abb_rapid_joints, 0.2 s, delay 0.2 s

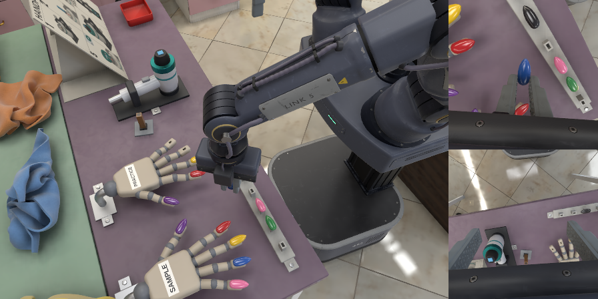R joints -29 13 9 87 -18 93 40, 369 -81 327, 0 0 -100, 0 100 0, 110. L joints -7 35 -2 90 -22 59 73, 508 197 97, -1 0 -100, -82 57 1, 15. Torso joints 484. Base. Camera 604 519 716, -15 -55 -82, -94 33 -4
T_ROB_R: MoveAbsJ [-29.1,13.0,9.3,87.3,-17.7,92.6,39.6], vmax, fine, tool0;
T_ROB_R: g_MoveTo 110.0;
T_ROB_L: MoveAbsJ [-7.0,34.9,-2.3,90.2,-22.2,58.9,72.9], vmax, fine, tool0;
T_ROB_L: g_MoveTo 14.7;
Set_torso [483.7];
Set_base [0.0,0.0,0.0];

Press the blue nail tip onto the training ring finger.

T_ROB_R: MoveAbsJ [-29.1,12.9,9.3,87.3,-17.7,92.7,39.6], vmax, fine, tool0;
T_ROB_L: MoveAbsJ [-11.4,47.0,6.2,75.7,-26.4,65.5,55.7], vmax, fine, tool0;
T_ROB_L: g_MoveTo 0.0;
Set_base [0.1,-0.1,0.0];
